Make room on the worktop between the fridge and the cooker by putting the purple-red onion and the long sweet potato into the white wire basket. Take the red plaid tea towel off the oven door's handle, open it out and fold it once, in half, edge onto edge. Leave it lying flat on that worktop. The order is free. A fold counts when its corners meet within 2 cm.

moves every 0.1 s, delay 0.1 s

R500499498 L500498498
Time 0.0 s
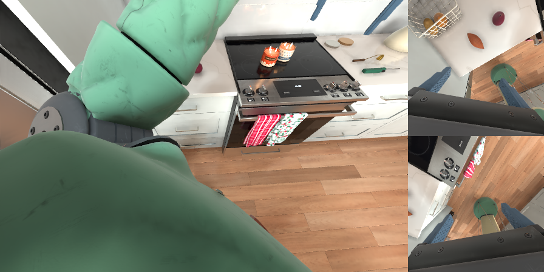C559 R584537353500600500575500433110e661502255 L436544438500600500575500433110e535477362

L500502499500498500500
L501509500501495500500
L503520502502491499500
L504529504503488499500
L505535506503485499500e508526511
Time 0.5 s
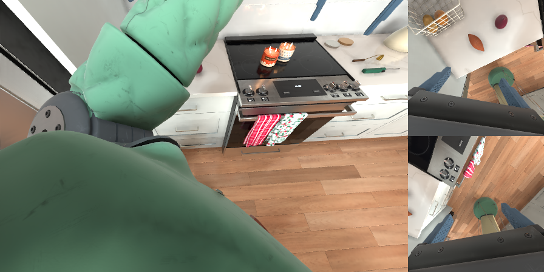C559 R584537353500600500575500433110e661502255 L437551439501600502581500441110e537480363

L505540507504482498500
L505540507504482498500
L505540506504482499500
L505541506504482499500e509531509
L505540507504482498500
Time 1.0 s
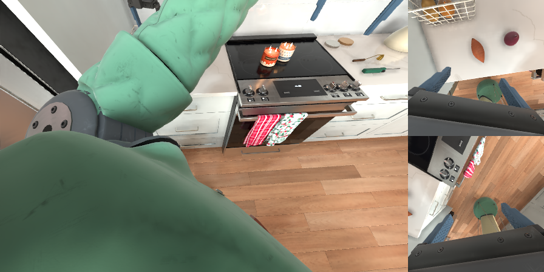C559 R584537353500600500575500433110e661502255 L440574444502600509596501471110e541494369

L505540507504483498500
L505542507504482498500
L505541507504482499500
L505540507504482499500e506530506
L505539506504483498500
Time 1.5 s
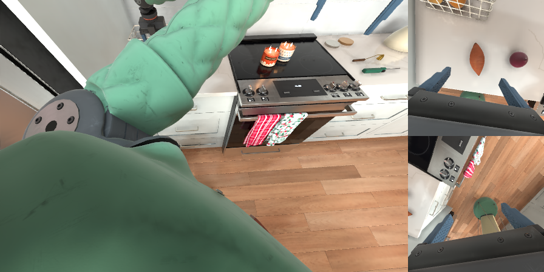C559 R584537353500600500575500434110e661502255 L443598449500599516600499505110e544509373

L504535505503485498500
L503527504503488499500
L502519503502491500500
L502509501501495500500
hold
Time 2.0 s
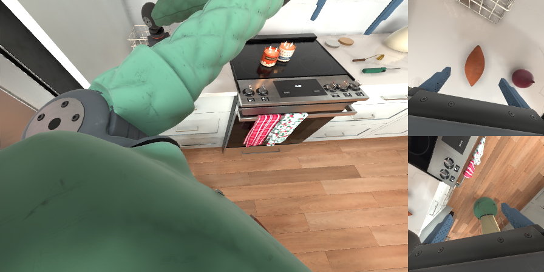C559 R584537353500600500575500433110e660502254 L445614452498598520596496529110e545520375

hold
hold
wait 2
L500497498
L500496497
hold
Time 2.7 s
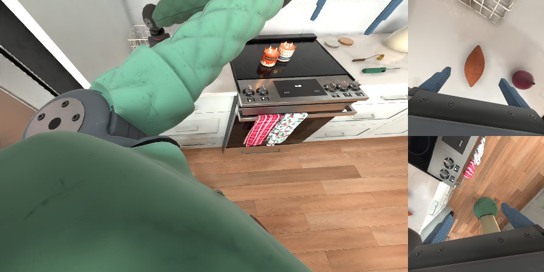C559 R584537353500600500575500434110e660502255 L445614452498598520596496529110e545520375

hold
hold
L499506499
L499516500500499500500
L499527501500497500500
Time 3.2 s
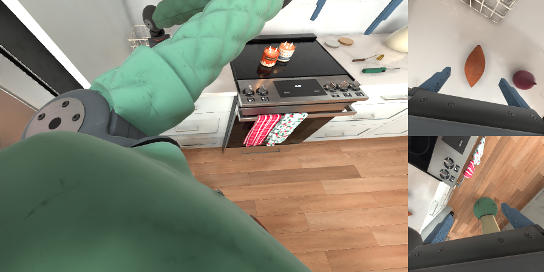C559 R584537353500600500575500433110e660502255 L444616452498598520595496529110e545521375

L499535502501497499500
L498537502501497500500
L498533502500498500500
L499526502
L499515501
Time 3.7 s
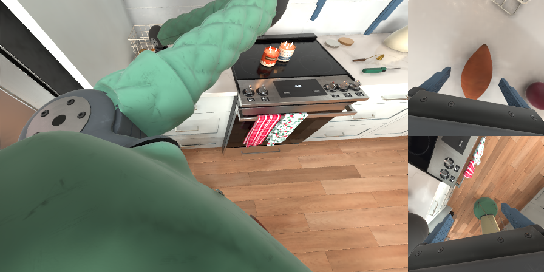C559 R584537353500600500575500433110e660502254 L444635453497598520594495534110e543532379

L500506500
hold
hold
L500498499500500500495
L500498499
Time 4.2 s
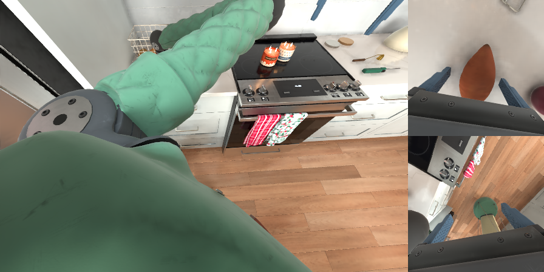C559 R584537352500600500575500433110e661502254 L444638454498598520594495534110e542535380

L500498499500500500495
L500498498501500500495
L500498498501500500495
L500497498500500500495
L500497499500500500495
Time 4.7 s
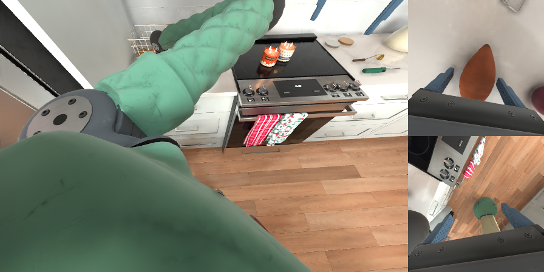C559 R584537353500600500575500433110e661502254 L444639454498598521594495534095e543535380

L500498499500500500495
L500499499500500500495
L500498499500500500495
L500498498500500500495
L500498498500500500495
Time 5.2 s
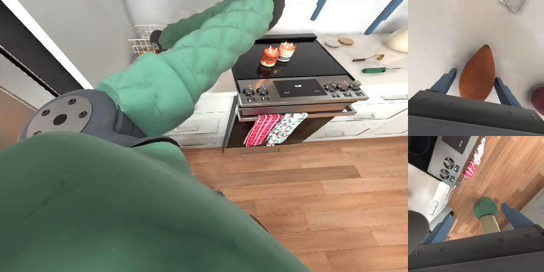C559 R584537353500600500575500433110e661502254 L444638454498598521594495534082e543536380

L500498498500500500495
L500498499500500500495
L500498499500500500495
L500498499500500500495
L500498498501500500495
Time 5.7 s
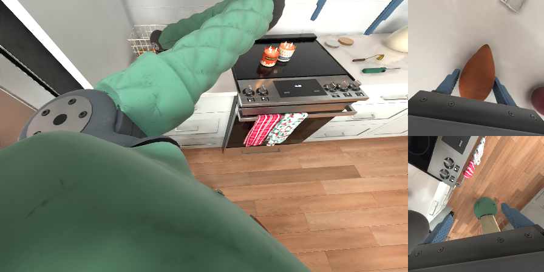C559 R584537353500600500575500433110e661502255 L444639454498598520594495534070e543536380

L499498498501500500495
L500498498500500500495
hold
L500498499500500500495
L500498499500500500495
L500498499500500500504
hold
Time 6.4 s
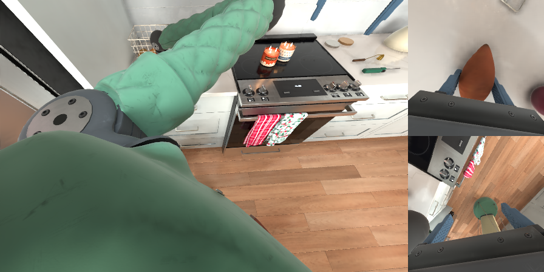C559 R584537353500600500575500433110e661502255 L444639454497598520594495534065e543536380

hold
L500490499
L500480499
L499468499
L499459500501502501500e504481494
L496457504501507504500e503485495
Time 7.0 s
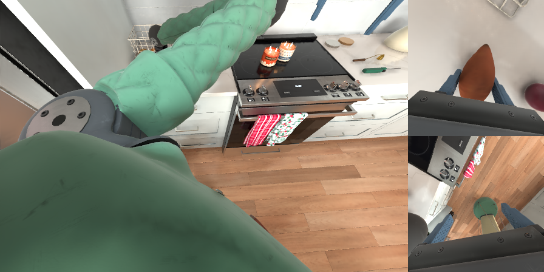C559 R584537352500600500575500433110e661502254 L444631454497598521594495534065e543531379

L494458509502512506500e501490497
L492467513502515507500
L492475515503516507500
L492479514503516507500
L492479514503516507500
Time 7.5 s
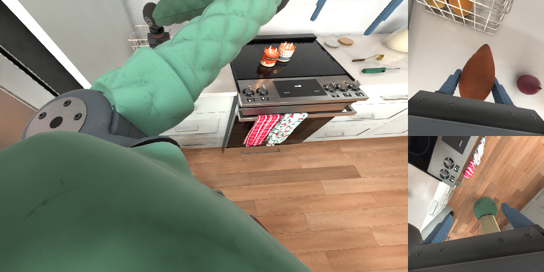C559 R584537353500600500575500433110e660502255 L441613461493597525599505512065e543524378

L492477513503516507500
L492478513503515507500
L492478514503515508500
L493479515503516507500
L490480520503516507500
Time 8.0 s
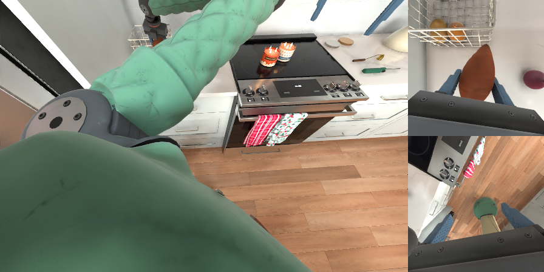C559 R584537352500600500575500433110e661502254 L436603469488594533597518483065e542523378

L487483525503516507500
L484487531503516507500
L481488537503515507500
L479492541503514507500
L478495544503513506500
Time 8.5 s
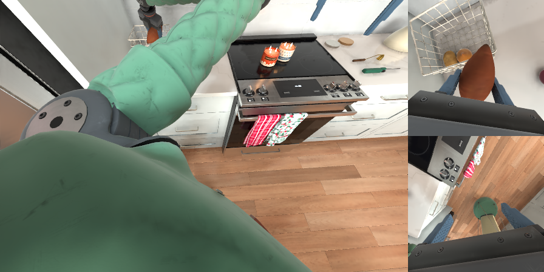C559 R584537353500600500575500433110e661502254 L429596485487590541584531456065e533524385

L478496544503513506500
L478496544503513506500
L478496544503512505500
L478496544503512505500
L480496540503511505500
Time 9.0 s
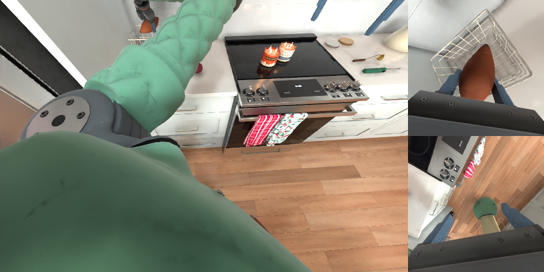C559 R584537352500600500575500433110e661502254 L417595510488587547567542439065e514530397

L483496534503510505500
L488496525502507503500
L493496515501504502500
R501498497 L497496506501502501500
L500497500
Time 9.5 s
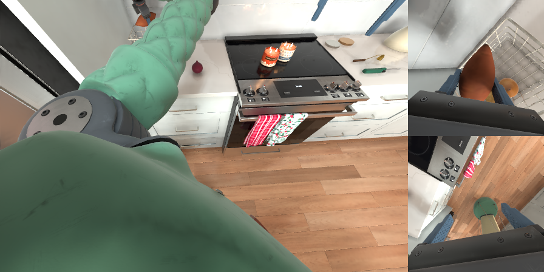C559 R585537352500600500575500434110e662502253 L409595527490585551553548430065e498534404

hold
hold
L500506498499501498500
L502517498497501497500
L503527497495501495500
